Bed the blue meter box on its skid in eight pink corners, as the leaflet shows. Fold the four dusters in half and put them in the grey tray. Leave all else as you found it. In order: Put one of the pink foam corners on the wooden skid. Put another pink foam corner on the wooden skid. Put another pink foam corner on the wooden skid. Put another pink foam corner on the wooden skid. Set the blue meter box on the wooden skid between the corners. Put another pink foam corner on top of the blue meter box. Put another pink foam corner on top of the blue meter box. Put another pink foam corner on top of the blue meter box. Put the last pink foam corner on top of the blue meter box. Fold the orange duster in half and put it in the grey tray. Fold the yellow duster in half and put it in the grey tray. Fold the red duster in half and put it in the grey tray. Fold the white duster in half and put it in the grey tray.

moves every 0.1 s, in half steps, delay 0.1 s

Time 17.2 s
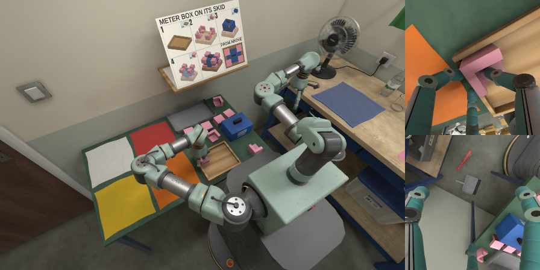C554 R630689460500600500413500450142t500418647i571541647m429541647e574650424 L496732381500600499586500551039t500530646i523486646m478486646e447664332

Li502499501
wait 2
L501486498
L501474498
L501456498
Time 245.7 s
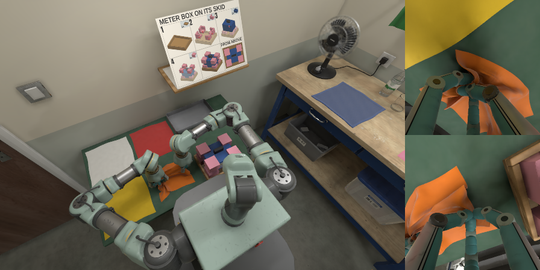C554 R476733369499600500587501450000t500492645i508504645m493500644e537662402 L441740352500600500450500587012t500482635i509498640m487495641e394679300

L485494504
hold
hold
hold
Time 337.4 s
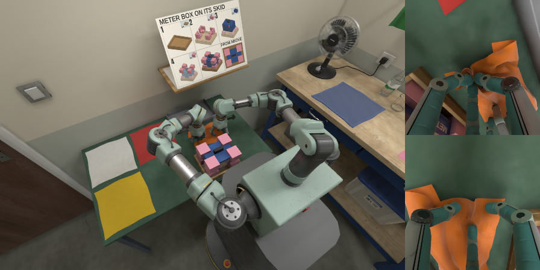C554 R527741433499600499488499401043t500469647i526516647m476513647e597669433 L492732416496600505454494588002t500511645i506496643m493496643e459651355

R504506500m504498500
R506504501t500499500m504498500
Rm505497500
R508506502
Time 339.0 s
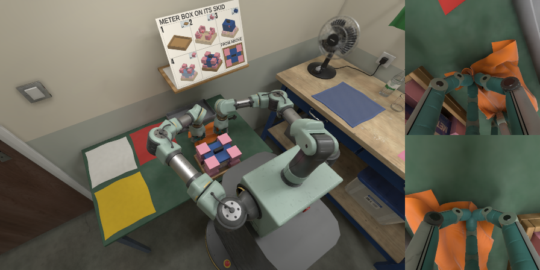C554 R528742434499600499488499401000t500490643i507503642m498499641e598670433 L492732416496600505454494589002t500512645i506496643m493496643e459651356

Ri476487482m524488481
Rt500518489
hold
hold
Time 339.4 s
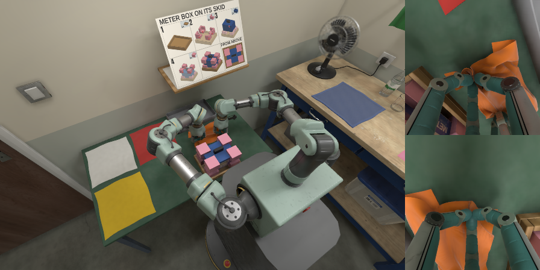C554 R528741434499600499488499401000t500490643i507503643m498500642e598670433 L492732416496600505454494588002t500512645i506496643m493496643e459651356

R503504499t500518489
R503500499
R503490499
R501482498i476487480
R498474499500498500500t500519488
R496470498
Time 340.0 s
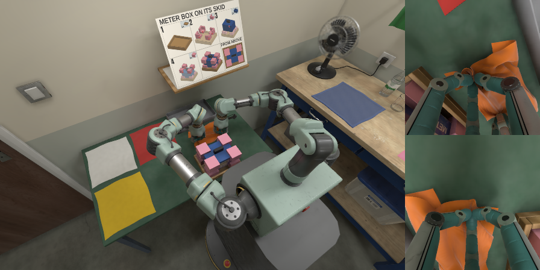C554 R528739434499600499488498401000t500490644i507503643m498499642e598669434 L492732416496600505454494588002t500512645i506496643m493496643e459651355

R495468502503496499500m524488479
R493470501503494499500t500497503i502503504m497504505
R495480502t500499503i501502504m498503505
Ri500501503m499502504
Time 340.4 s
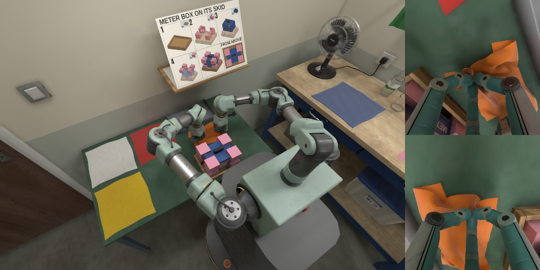C554 R527735435500600500491500400002t500487646i510505646m496501645e597665434 L492732416496600505454494588002t500512645i506496643m493496643e459651355

Rt500504500i496498500
R501496498t500505500i495497500
Rt500497499i504502499m491505499 L501494498
R503492499498498504500t500487499i512507499m484509499 L501488498502500501500
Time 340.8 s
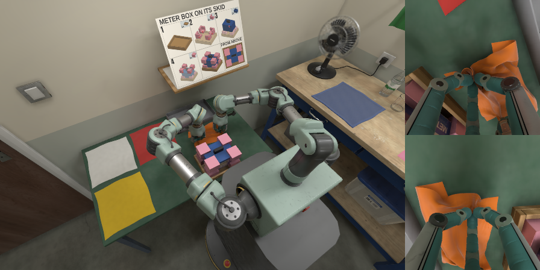C554 R527734435500600500491500400002t500489647i509505648m494503647e597665434 L492732416496600505454494588002t500512645i506496643m493496643e459651355

R506488501496496507500t500479500i519511499m478513500 L500480500505500503500
R509480504494492513500t500474500i523514500m476515500 L500470500507500504500
R511476505492490516500t500474500i524514500m476514500 L500460500511500505500
R511472505492488521500m483510500 L499452502511500505500
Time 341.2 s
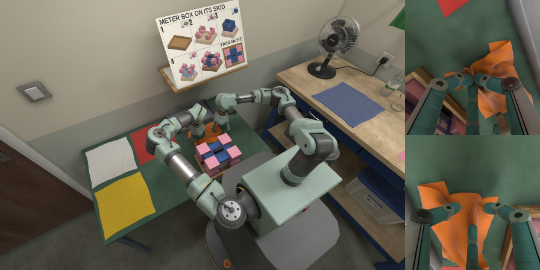C554 R528732436494600496495496400059t500461647i532518647m469518647e602666435 L492727417494599509454489588002t500512645i506496643m493496643e458648354

R513472506492488521500 L497450501513500506500
R512472508491486522500 L497446501513498506500
R512476508491486522500 L498448499513498506500
R510480507491486522500 L498446499513498506500
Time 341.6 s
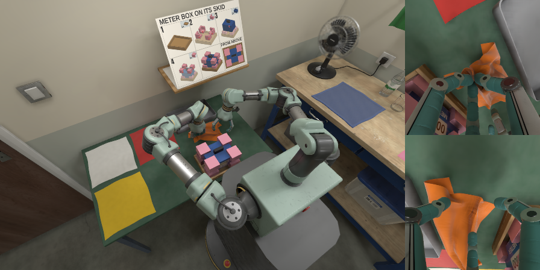C554 R529727437481598490505490401079t500452647i541524647m459524647e611668435 L491718417490598517454481587002t500512645i506497643m493496643e457642352

R510482507493488523500 L499446497513500506500
R510482507494488526500 L499446497513500506500
R510484507494488526500 L497446496513500506500
R510484507495488524500 L497448496513498506500
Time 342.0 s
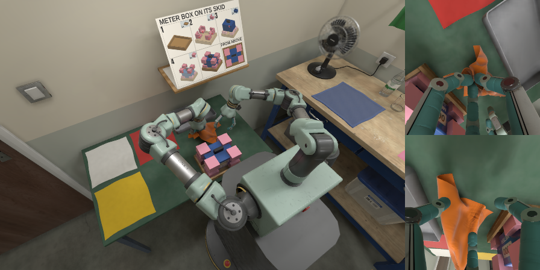C554 R531724439467593483514488402080t500452647i541524647m459524647e619672435 L491709418486596524455472585002t500512645i506497643m493496643e456636349

R508486506493488523500 L498446495513498506500
R508486506493488523500 L498448495513498509500
R508486506492488525500 L498446495513498509500
R508486506494488526500 L498448495513498506500
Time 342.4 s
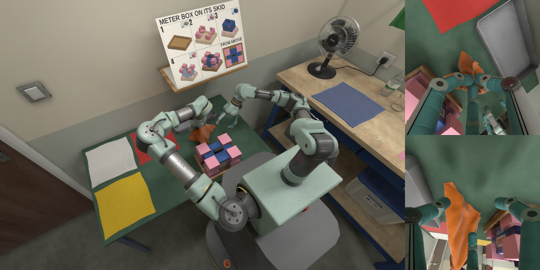C554 R532722440455586477524486404080t500452647i541524647m459524647e626676434 L490700417481593532455463582002t500512645i506497643m493497643e456630346

R509486504495488524500 L498446495513498506500
R508486506495488524500 L498448495513498506500
R508486506494490522500 L498450495513498506500
R506488505494492522500 L498456495511498505500
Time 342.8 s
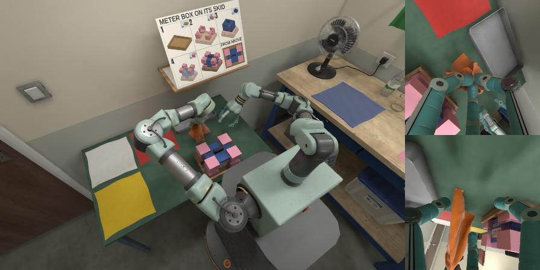C554 R533720442445578470533487406080t500452647i541524647m459524647e630681432 L490690417478589539456455578002t500512645i506497643m493497643e456625343

R505488503496492518500 L500462496509500504500
R505492503496494513500 L499470497507500504500
R504492502497494510500 L499478497505500503500
hold
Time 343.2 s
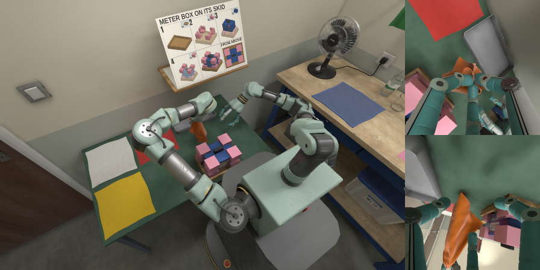C554 R534718442439571465538488408080t500452647i541524647m459524647e632683431 L489685417475587543457450575002t500512645i506497643m493497643e456622341

hold
hold
hold
hold
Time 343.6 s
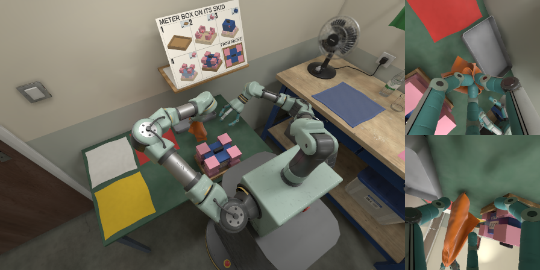C554 R534718442438570465539488409080t500452647i541524647m459524647e633684431 L489684417475587543457450575002t500512645i506497643m493497643e456621341

hold
R498498495 L500498496
hold
hold
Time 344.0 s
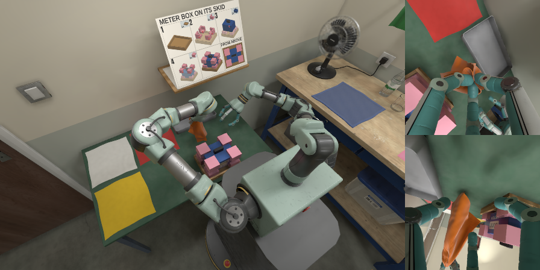C554 R534718442438570465539488409080t500452647i541524647m459524647e632684431 L489685417475587543457450575002t500512645i506497643m493497643e456621341

hold
hold
hold
hold
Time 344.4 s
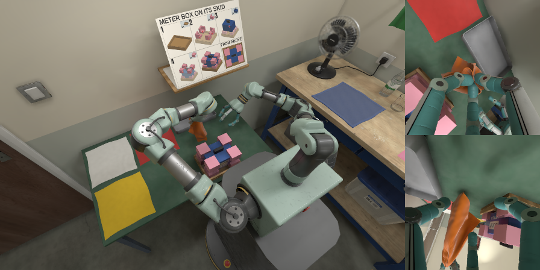C554 R533718442438570465539488409080t500452647i541524647m459524647e632684431 L489685417475587543457450575002t500512645i506497643m493497643e456621341

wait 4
R499496497 L499496497501496498500
R497494496499500502500 L499494497502492496500
R495494496 L500492496501488494500
R495494493500498504500 L500492496502484492500
R493494492501498507500 L500492496503480490500
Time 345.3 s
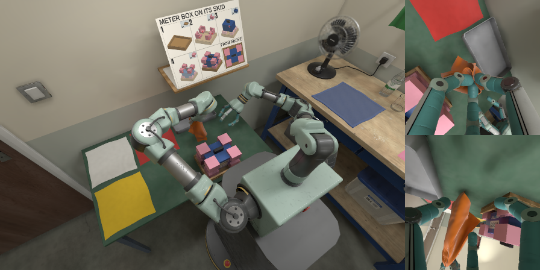C554 R533718442438570464539488409080t500452647i541524647m459524647e632684431 L489684417475587542452451573002t500512645i506497643m493497643e456621341

R493494492501498507500 L499492497503476488500
R493492492501498507500 L499490497503476488500
R493492492499498506500 L499490497503476488500
R491492491499498506500 L499490497503476488500
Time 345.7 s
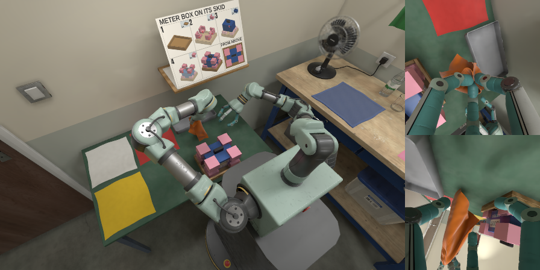C554 R532717441435567464541490409080t500452647i541524647m459524647e632685431 L489683416475588540439453564002t500512645i506497643m493497643e456622341

R491494491499498506500 L500490496503476488500
R493492492500498509500 L498490495502474487500
R493492492500496509500 L498490495502476487500
R493492492 L499490497502476487500
